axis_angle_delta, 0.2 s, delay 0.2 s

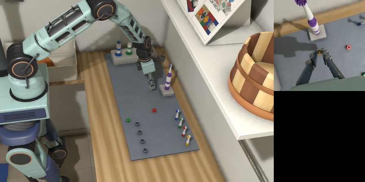R 605 155 72, 26 0 -97, 1 -100 0, 20. Base. Camera 204 -951 1132, 20 69 -69, 97 -22 6

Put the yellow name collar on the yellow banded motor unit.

position: 0.2 8.4 5.4; rotation: -0.07 0.07 1.00 4.1; gripper: 1.5
base: 0.0 0.0 0.0
